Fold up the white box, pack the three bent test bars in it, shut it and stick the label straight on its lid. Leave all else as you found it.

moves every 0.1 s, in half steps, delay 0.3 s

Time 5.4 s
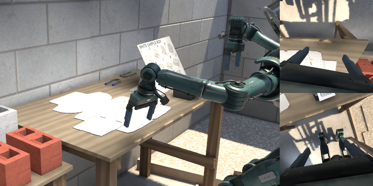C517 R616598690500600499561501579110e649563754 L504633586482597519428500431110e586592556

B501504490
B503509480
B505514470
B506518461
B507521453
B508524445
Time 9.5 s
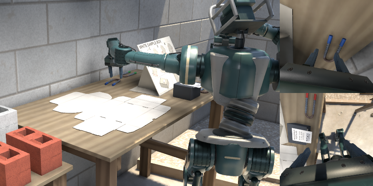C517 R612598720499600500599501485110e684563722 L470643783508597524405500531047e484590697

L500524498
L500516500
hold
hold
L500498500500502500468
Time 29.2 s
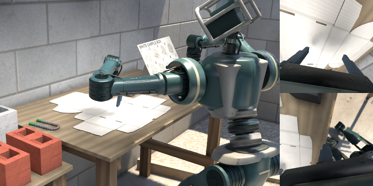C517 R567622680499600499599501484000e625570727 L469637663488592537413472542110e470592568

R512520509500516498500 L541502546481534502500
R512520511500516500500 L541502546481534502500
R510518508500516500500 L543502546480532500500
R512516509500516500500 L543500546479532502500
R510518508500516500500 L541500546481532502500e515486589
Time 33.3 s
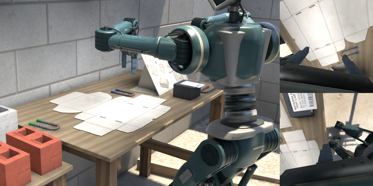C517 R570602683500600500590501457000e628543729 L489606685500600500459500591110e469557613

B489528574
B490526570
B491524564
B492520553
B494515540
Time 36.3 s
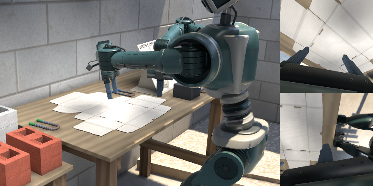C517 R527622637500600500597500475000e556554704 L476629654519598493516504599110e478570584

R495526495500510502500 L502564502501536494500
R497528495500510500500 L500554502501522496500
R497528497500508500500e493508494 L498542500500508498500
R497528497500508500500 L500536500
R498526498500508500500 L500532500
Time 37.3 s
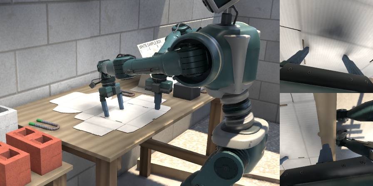C517 R525636634500600500591500459000e552561701 L477651657522596486552500586110e490581597

R496528499500510500500 L468530448
R496526499500510500500 L467530446
R498528502500508500500 L469530446
R496532501 L471530447500498498500
R496536499 L472530449
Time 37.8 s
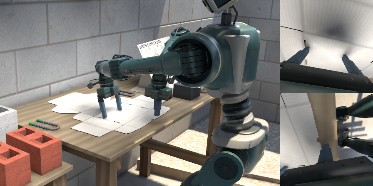C517 R525643635500600500588500452000e552566700 L474650653522597486552500585109e485581591

R496532499 L480530461
R498526500
R498514502
hold
hold
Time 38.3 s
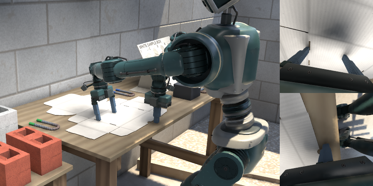C517 R525651634499600500586500449000e552571699 L469651645521597487552500585109e479581582

R499492504500502498500 L497506487
R503474507 L497486493498500498500
R512468519500502500500 L507478514
R522480529 L519476535
R517504524 L518502530500502500500
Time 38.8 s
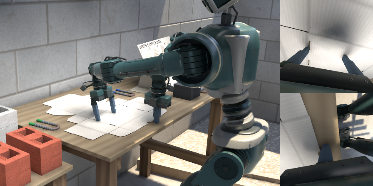C517 R525651635500600500586500448000e552571699 L469650643522597486552501586110e479581581

R506524511 L505524513
R500530500 L500536500
R500526500 L500534498
R500516500 L500530500
hold
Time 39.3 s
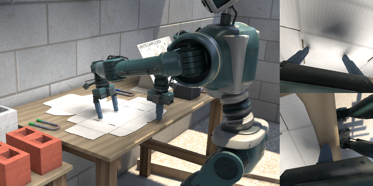C517 R528650639500600500585500448000e556570704 L471650648522596486553500585110e482580586

hold
R487506503
R476504505498502500500
R467502511 L502530500
R468502516e496488499
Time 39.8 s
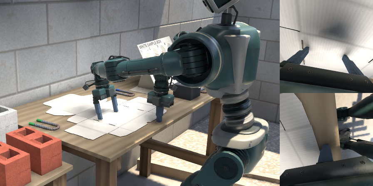C517 R529652639500600500585500448000e556571703 L471651648522597486552500585110e482581587

R479500512e498492500
R486498509e500496500
R488494508502500502500e500496500
R489490506e500490502
R489484506
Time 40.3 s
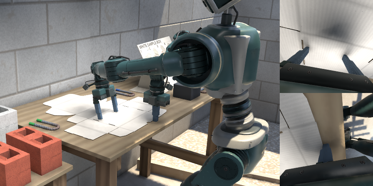C517 R524652641501600499585499447000e556570703 L471651648522597486552500585110e482581587

R489480506
R486474507
R484470509
R477464511
R472462514
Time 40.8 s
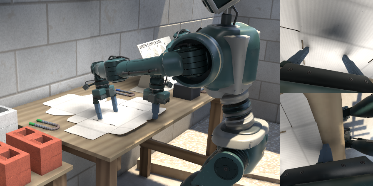C517 R524648641501600500585499447000e556569704 L471651648521597486552500585110e482581587

R463464521503500507500
R456468525506500511500
R456478525509500516500 L505530497
R458490524512502521500
R460500522511502523500
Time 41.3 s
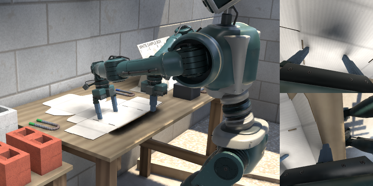C517 R520640644500600500585500448000e557564705 L470651649521597487552500585110e482581587

R462504523512500521500
R469502520512500521500
R471504518512500519500
R471506518512500519500
R471506518512500519500
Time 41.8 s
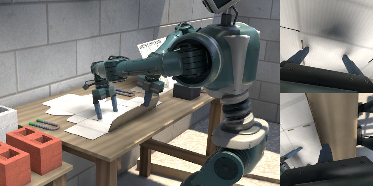C517 R513636648484598509584518449000e557560705 L470651649521597487552500585110e482581587

R474506517512500519500
R474510517510500519500e491498492
R474512517510500519500e491502492
R474512517512502519500
R471520518514500521500
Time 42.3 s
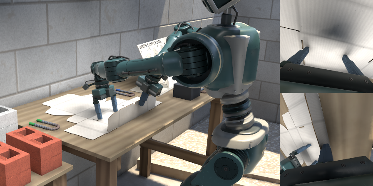C517 R507637651468593520579537452000e555560704 L470651649521597487552500585110e482581587

R469526520515500524500
R472528516513500523500
R479524514512500521500
R488518508
hold
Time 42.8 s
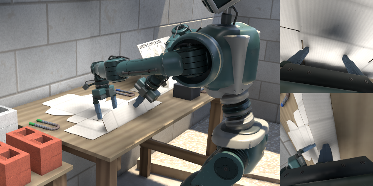C517 R500640656451582530569558457000e553563702 L470651649521597487552500585110e482581587

R498508502
hold
R500506502
R509498498493498494500
R519490496486498491500
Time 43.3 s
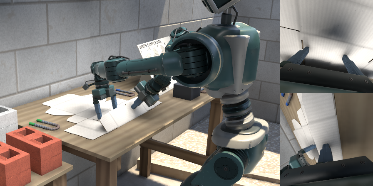C517 R498642657445576534565565460000e552566700 L470651649521597487552500585110e482581587

R524486495482498488500
R527486498480498488500
R541486492476496487500
R555488491472494488500
R566504500470492496500
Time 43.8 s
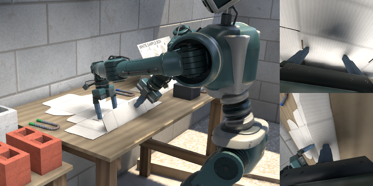C517 R502640655449582525569557455000e555564703 L470651649521597487552500585110e482581587

R565518514470492506500e605514555
R561528530471492512500
R550526542471492512500e648524546
R542526554471492512500e661530531
R534526561471492512500e657526513
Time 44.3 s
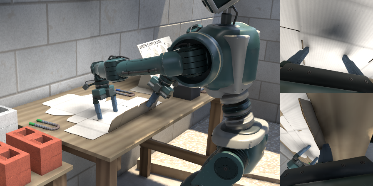C517 R517640656450586502573544448000e573563715 L470651649521597487552500585110e482581587

R533526564470492514500e637510499
R527522563472494514500e604498492
R504512548484496509500e550496494
R479502530493498503500e502496500
R470496518495496497500
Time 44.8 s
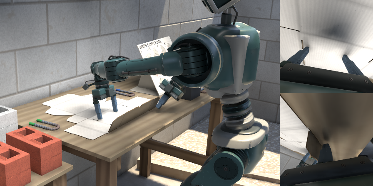C517 R529647671441577477572538443000e612569722 L470651649521597487552500585110e482581587

R471496518489496494500
R473494521487496493500
R473494521490496492500e464470505
R464494517486494489500e469498501
R455492511483492486500e463514500
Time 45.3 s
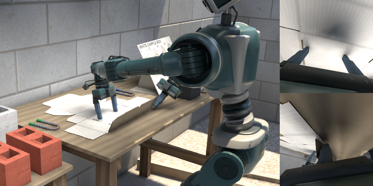C517 R525646677441574467574533441000e614565722 L470651649521597487552500585110e482581587

R445490500479490483500e449520499
R441488487479490481500e435518496
R442488473480490479500e426514492
R451490463483488476500e423512487
R461496453485488474500e424512484
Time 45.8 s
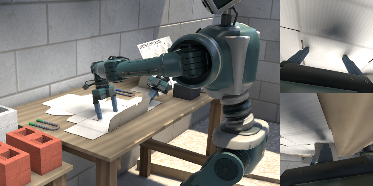C517 R514644679453574453581515443000e603564722 L470651649521597487552500585110e482581587

R472502449487490475500e429510480
R485506446489492477500e442500483
R498510444493494484500e458498487
R507512446496496489500e473504490
R514512454e489500496
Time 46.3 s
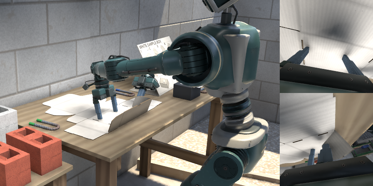C517 R504642669475574438587489451000e584567719 L470651649521597487552500585110e482580587

R513514470
R505508487
hold
hold
hold
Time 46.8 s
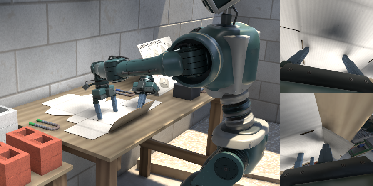C517 R507644657481574436587483454000e577567716 L470651649521597487552500585110e482581587

hold
hold
R497504503
hold
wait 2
R488496528
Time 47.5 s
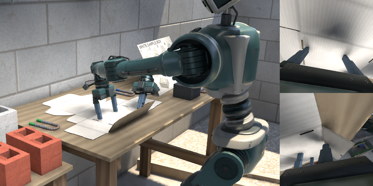C517 R507644657481574436587483454000e577567716 L470651649521597487552500585110e482581587

R480488555502502502500
R488486573505506513500
R505488571509506523500
R518492557514494521500
R520494539516476512500
R518496532517468506500
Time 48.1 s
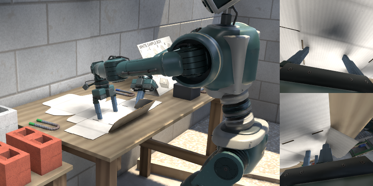C517 R505642666477574437587487452000e581567718 L470651649521597487552500585110e482581587

R513498536518466504500
R504500540518466504500
R494502540518464504500
R486504538519464506500e469488491
R482506537519466506500
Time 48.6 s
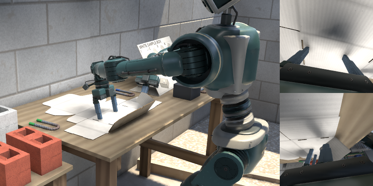C517 R510640678478580444595503468000e588565720 L470651649521597487552500585110e482581587

R479506539518466504500
R480508537518466504500
R478506536517466506500
R478506536519466506500
R478506536520466504500
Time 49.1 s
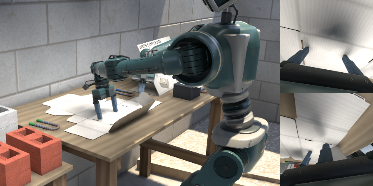C517 R507641687491588453599511501000e580563718 L470651649521597487552500585110e483580587

R478504536520466504500
R478504536517466506500
R477506538517466506500
R478508536517466506500
R478508534518468504500
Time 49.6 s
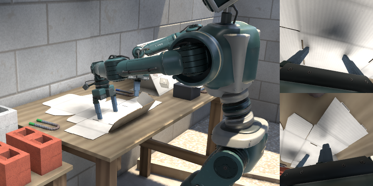C517 R502641696499594466594513533000e571563714 L470651649521597487552500585110e483580587

R476510534520466504500
R474512535519466506500
R473514531517466506500
R472516527517466506500
R471520522519466506500
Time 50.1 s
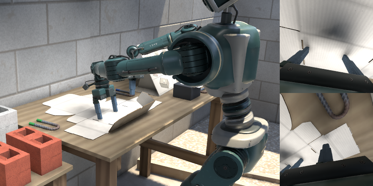C517 R497643705503598482578509562000e565563710 L470651649521597487552500585110e483580587

R471522518518468504500
R479526512512480503500
R490530506
R497530503
R498526502
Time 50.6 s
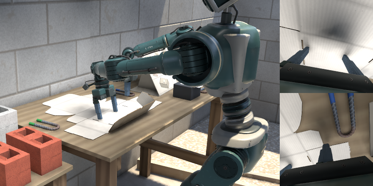C517 R490647712501600498555501583000e559565706 L470651649521597487552500585110e483580587

R498518502
hold
hold
R489506496
R480504489500498500500
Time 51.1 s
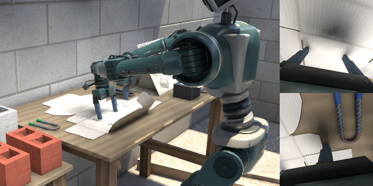C517 R489652712500600500553500585000e557568704 L470651649521597487552500585110e483580587

R477504483
R476504476
R478502477
R482498478
R486492481
